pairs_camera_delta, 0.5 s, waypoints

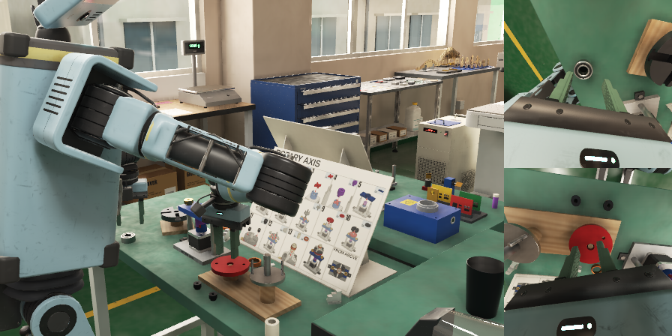R -60 202 1272, 2 96 29, -86 -13 50, 33. L -360 154 1546, 1 96 28, 99 -6 16, 55. Base. Camera 643, -2 -96 -28

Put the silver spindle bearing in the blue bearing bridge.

R: position x=+0 y=+1 z=-1 rotation rx=+0.2 ry=-0.2 rz=+0.2 | L: position x=-12 y=+22 z=+2 rotation rx=-0.1 ry=-0.2 rz=-0.1 grip=+3 | base forward=+0 left=+0 turn_left=+0.0
